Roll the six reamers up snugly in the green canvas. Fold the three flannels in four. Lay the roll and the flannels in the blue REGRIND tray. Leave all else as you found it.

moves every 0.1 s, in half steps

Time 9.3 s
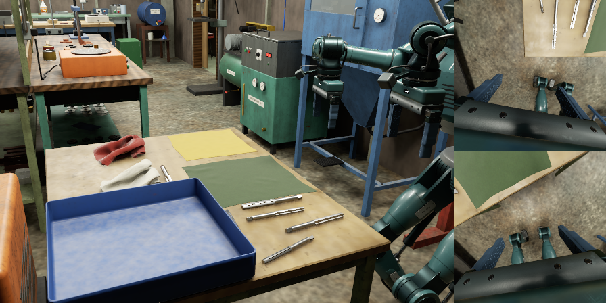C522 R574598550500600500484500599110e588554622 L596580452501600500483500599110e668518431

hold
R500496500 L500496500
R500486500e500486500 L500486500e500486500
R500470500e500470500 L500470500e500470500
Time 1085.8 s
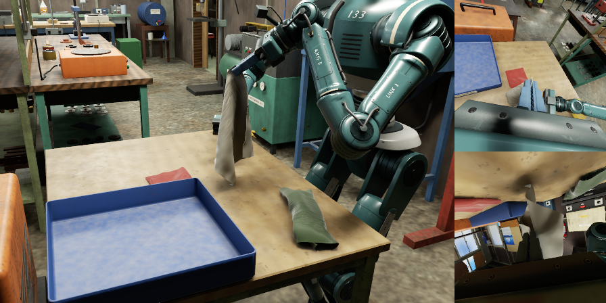C522 R501606521488521403599500488002e525577645 L505555510423562516512489599002e569577458

hold
R499500498
hold
hold
hold
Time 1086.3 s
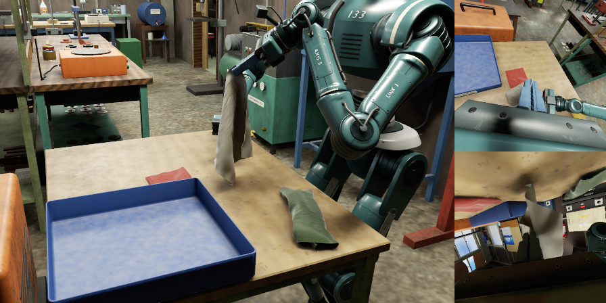C522 R500606521488521403599500488002e524577644 L505555510423562516512489599002e569577458

hold
hold
hold
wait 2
R501498502
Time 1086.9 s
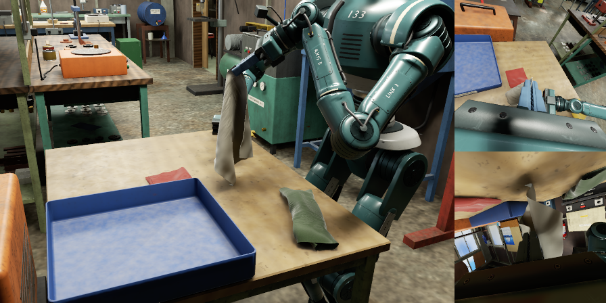C522 R500606521488521403599500488002e524577644 L505555510423562516512489599002e569577458

R502496504 L502498499500502500500
R503492510503496501500 L504498500501504502500
R504486516507494501500 L509498500502508504500
R505476524509492500500 L516498501503514505500
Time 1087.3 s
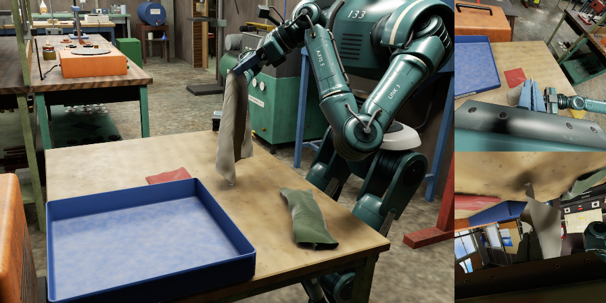C522 R501604523491524403600500491002e522573646 L507554510423560520517489598002e571578457

R509468531511490499500 L521496501504518507500
R513464538513488500500 L523496502504520509500
R513460543515488499500 L525496501503522510500
R513458543517488498500 L527498500503524510500
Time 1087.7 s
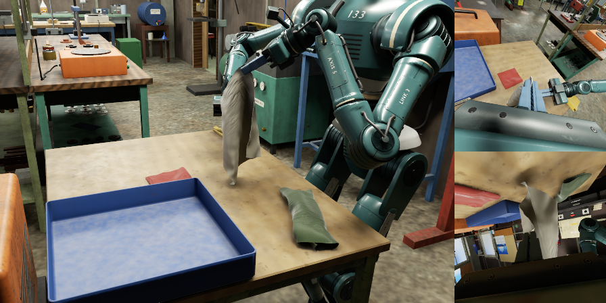C522 R504596532499533406600500499002e517556652 L512554511424555534533488594002e578581453

R513456543518486500500 L528498502505526511500
R514456542516484501500 L530500501507526510500
R516456541516484501500e514440529 L531502500507524510500
R518456540517486503500 L531504500507524510500
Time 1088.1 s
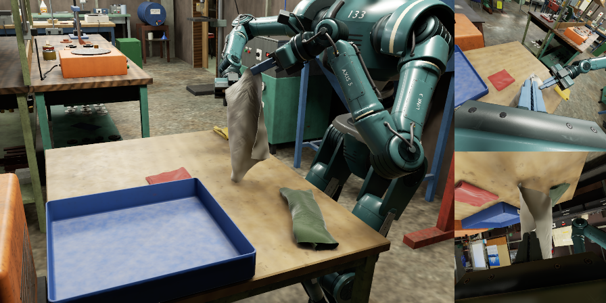C522 R507586541508545411600501509002e517540658 L519554511428547550550487585002e590585449

R517456538517486503500 L533506499507526510500e559520493
R519456538517484503500 L536508500506526508500e561518496
R519454538517484503500 L537510502507524510500e561514496
R522454536519484502500 L535512503509524509500e561512496
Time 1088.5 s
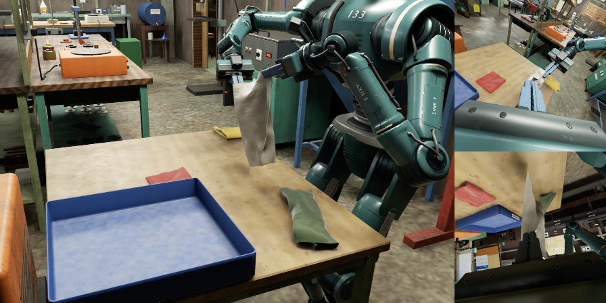C522 R511577549516556419598501520002e523533664 L526555512435540565566487574002e603588447

R522456534520484504500 L537514502509526509500e558512500
R524456530518482504500 L537514502509526509500e556510505
R526456529518482504500 L538516504511526508500
R526458525519484506500 L536516504510524506500
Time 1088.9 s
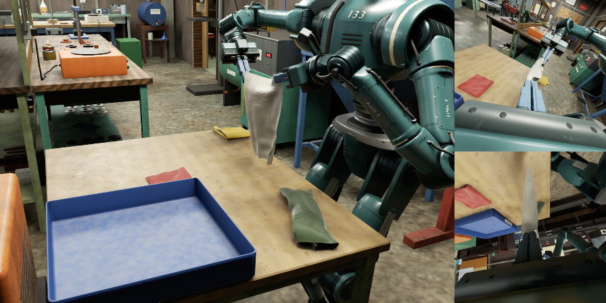C522 R516568555522566428595501530002e526530666 L533558512445531578578486561002e615591448

R522462522519486506500 L531516504510520506500
R517470516513488504500 L525514505507516505500
R513478512510490502500 L520510504506512504500
R508488507 L510506502503508501500
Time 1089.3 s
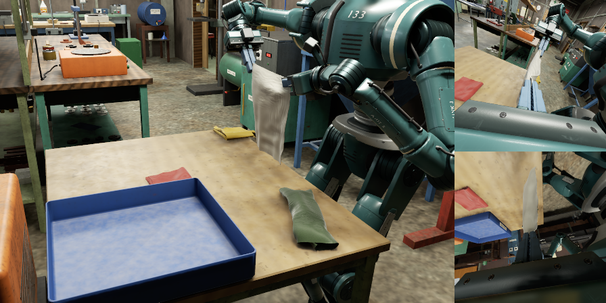C522 R520561559526574438592500539002e525527665 L539561513455524586586486549002e622593451

R504494503 L504504500
R502498499500498500500 L501502502500502500500
L501500502
hold
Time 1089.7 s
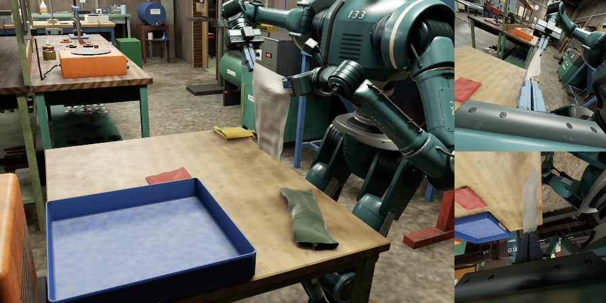C522 R520561559526574439592500540002e525527665 L540561513456524586587486548002e622593451

hold
hold
hold
hold
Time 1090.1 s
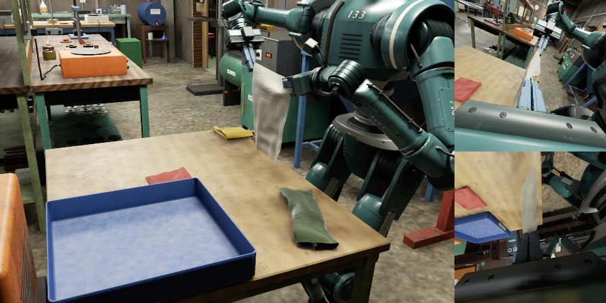C522 R520561559526574438592500539002e525527665 L540561513456524586586486548002e622593451

hold
hold
hold
hold
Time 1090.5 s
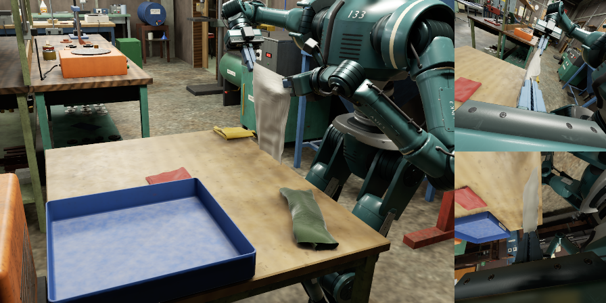C522 R520561559526574438592500539002e525527665 L540561513456524586586486548002e622593451

hold
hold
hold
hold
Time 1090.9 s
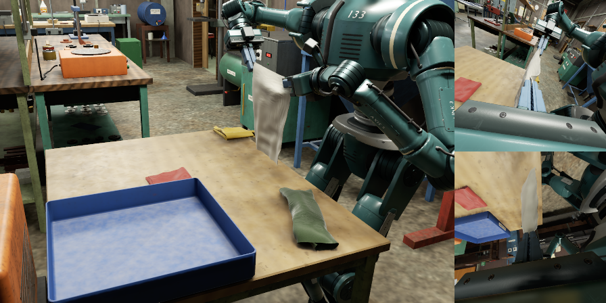C522 R520561559526574438592500539002e525527665 L540561513456524586586486548002e622593451

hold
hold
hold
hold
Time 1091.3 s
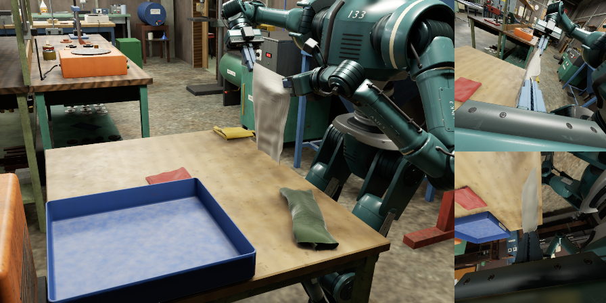C522 R520561559526574438592500539002e525527665 L540561513456524586586486548002e622593451

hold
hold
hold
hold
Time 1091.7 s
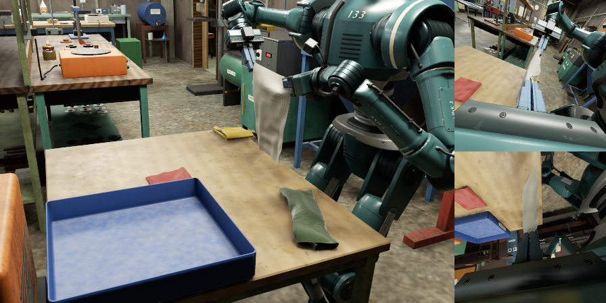C522 R520561559526574438592500539002e525527665 L540561513456524586586486548002e622593451

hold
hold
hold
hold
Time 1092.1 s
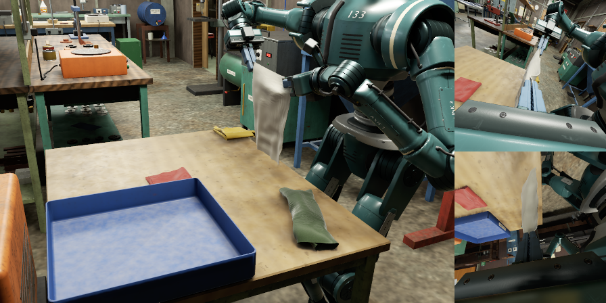C522 R520561559526574438592500539002e525527665 L540561513456524586586486548002e622593451

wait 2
R500502500 L499502498
R498504501500502500500 L499504498499500498500
R494512501501504497500 L496512497500500496500
R490520498503504496500 L493520495500500491500
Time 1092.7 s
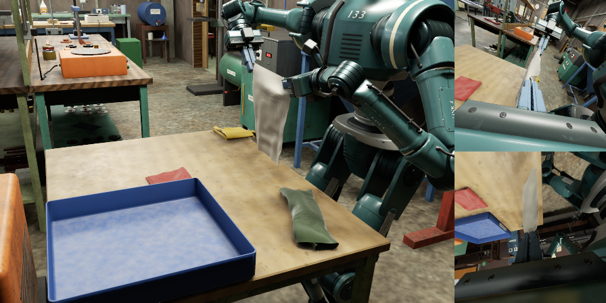C522 R520562559526574438592499538002e525527665 L539562513456525586586485548002e622593451

R485528496502506495500 L488528490503498487500
R480534496504508494500 L485534488501496484500
R479538497504510494500 L483538488500496482500
R477540494503510492500 L478538487501496479500
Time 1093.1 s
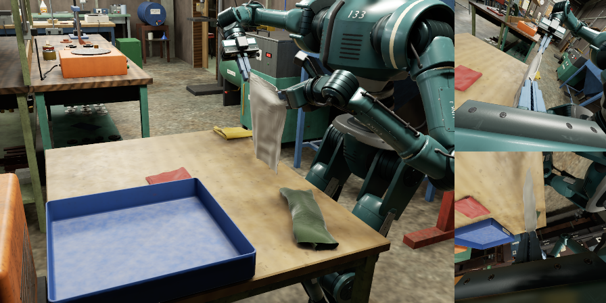C522 R516568558526575439594495534002e523529664 L537568511457528586584477550002e622593451

R473538491504510491500 L475538486501496479500
R470536490504510491500 L471536488499496480500
R470532488504512491500 L471534488498494479500
R470532488504512491500 L470532488498494479500
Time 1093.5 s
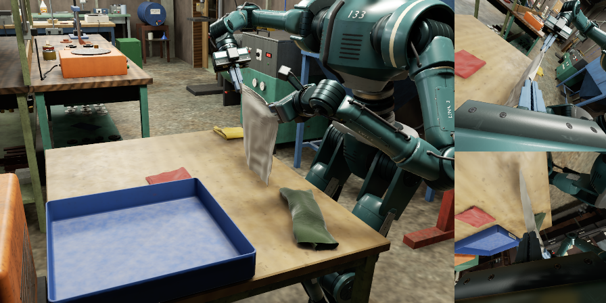C522 R511576556527574439596488527002e519530660 L531576508459534585578464552002e618592450

R469532487504512491500 L469532487496494479500
R469532487503512492500 L468532485496494479500
R467530488503512492500 L467530488497496481500
R467530488504512491500 L467530488496496484500
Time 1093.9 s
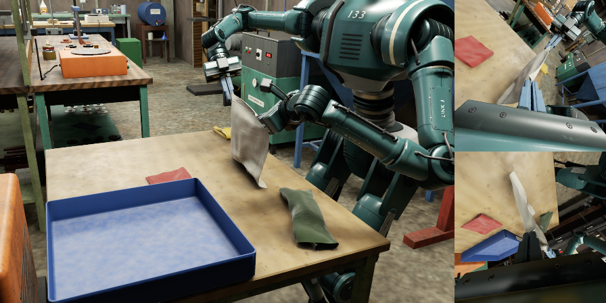C522 R503584553526574438597480517002e515532656 L523583505462543582568453556002e612591449

R466530486504510491500e477500476 L466530486496494484500
R463530485503510492500 L465528484496494484500
R463528485504510494500 L464528487496494484500
R466530486503510492500 L464530487495494485500
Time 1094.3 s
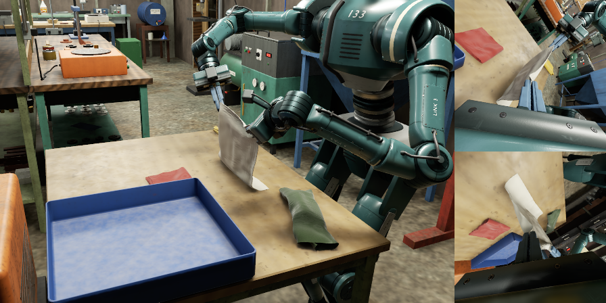C522 R495590550527574439596473509002e510533650 L516590501464549579560447560002e605590449

R464528487503512492500 L466530486495494485500
R464528487505512493500 L465528484496494484500
R463528485505510493500 L465528484496494484500
R465528484503510492500 L464528487495494485500
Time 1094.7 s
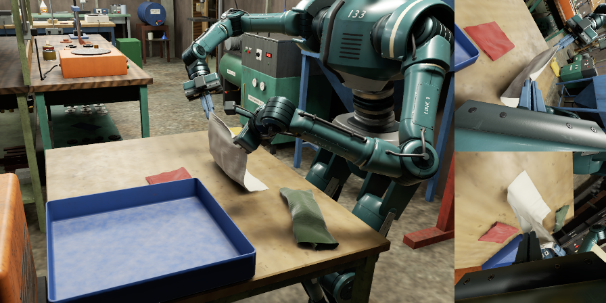C522 R488596547526575439594467501002e506535644 L509596498467555577551442564002e598589450

R463526485503510492500 L463526485494494487500
R462526486504510494500 L463526485494494487500
R461526484504508494500 L462526486494492487500
R462524483504510494500 L462526486494492487500
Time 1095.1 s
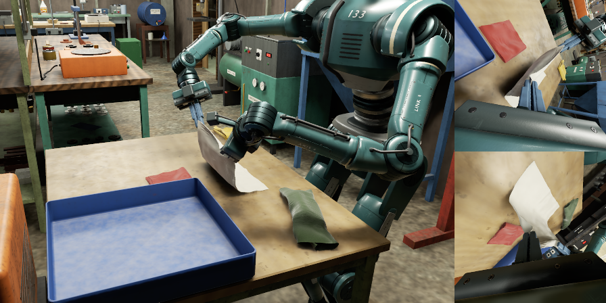C522 R480602543527575439592462494002e502538637 L500602495469561573542440568002e590587451

R465524484502510495500e487510469 L463524485495492489500
R466522486502508495500e486508467 L466522486495492489500
R471520488502506495500 L472518489496494491500
R478514491503506496500 L478514491496496493500
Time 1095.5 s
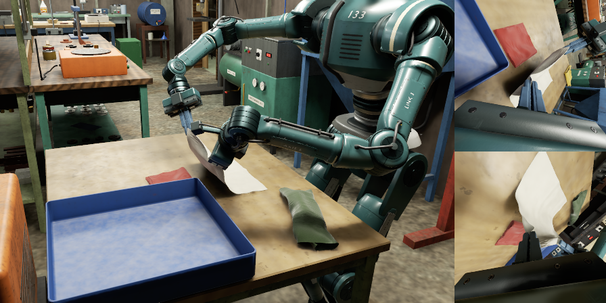C522 R473607540527574439590458488002e500541631 L493607492470566569533440572002e583585453

R487508496 L487508496
R495504498 L495504498499498498500
hold
hold
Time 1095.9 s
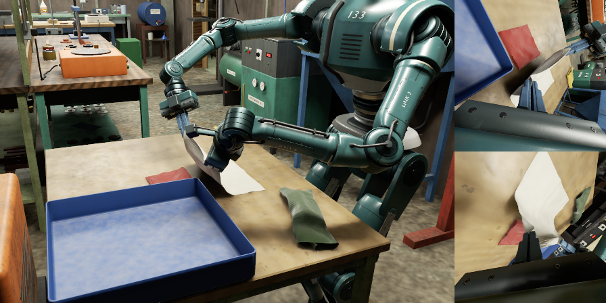C522 R471608539526575439589458486002e499541629 L491608491471567568531440573002e581584453

hold
L502500499500502500500
R501500502498498501500 L503500501499504503500
R504500503496496506500 L505500502496508509500
R509498504496492511500 L509500504495514516500
